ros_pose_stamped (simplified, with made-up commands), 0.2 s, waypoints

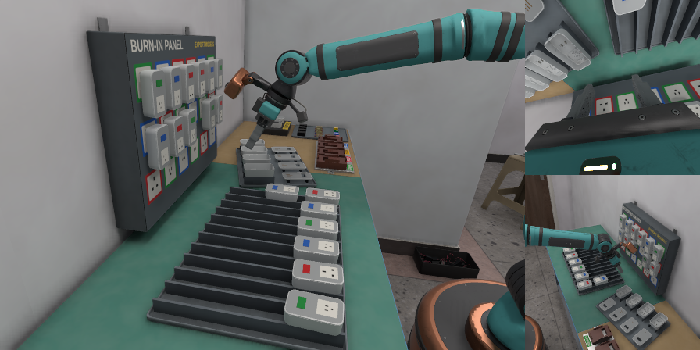R 721 -431 170, 41 -19 -89, 42 91 0, 68. Camera 927 427 437, -24 -89 -39, -97 25 4
pose: {position: {x: 0.7212, y: -0.4305, z: 0.1698}, orientation: {x: 0.212, y: 0.949, z: -0.050, w: 0.227}}
gripper: {position: 0.0677}

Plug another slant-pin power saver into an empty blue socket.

pose: {position: {x: 0.7067, y: -0.4018, z: 0.1495}, orientation: {x: 0.216, y: 0.968, z: -0.023, w: 0.123}}
